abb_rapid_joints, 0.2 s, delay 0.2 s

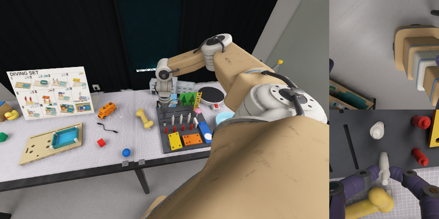R joints 94 55 -118 91 -65 1 -4, 380 -428 828, 0 0 -100, -64 77 0, 7, tips 0 -12 145, 0 11 145. L joints 144 32 -134 87 -84 43 -141, 404 355 1135, 0 0 -100, 0 -100 0, 126, tips 0 75 146, 0 -74 147. Torso joints 510. Base. Head -50 45. Camera 73 -63 1382, 45 -54 -71, -77 -64 0
T_ROB_R: MoveAbsJ [93.9,55.3,-117.5,90.7,-64.5,1.1,-4.1], vmax, fine, tool0;
T_ROB_R: g_MoveTo 6.7;
T_ROB_R: Set_thumb [0.0,-11.9,144.7];
T_ROB_R: Set_index [0.0,11.4,145.5];
T_ROB_L: MoveAbsJ [144.4,31.8,-134.5,86.6,-83.8,43.4,-140.5], vmax, fine, tool0;
T_ROB_L: g_MoveTo 126.1;
T_ROB_L: Set_thumb [0.0,74.6,146.0];
T_ROB_L: Set_index [0.0,-74.0,146.6];
Set_torso [510.4];
Set_base [0.0,0.0,0.0];
Set_head [-49.9,44.9];

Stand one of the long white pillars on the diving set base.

T_ROB_R: MoveAbsJ [96.0,56.0,-116.8,91.9,-67.0,1.9,-3.8], vmax, fine, tool0;
T_ROB_R: g_MoveTo 0.0;
T_ROB_R: Set_thumb [0.0,18.5,126.4];
T_ROB_R: Set_index [0.0,-30.7,113.3];
Set_base [-0.1,0.0,0.0];
Set_head [-49.8,44.9];
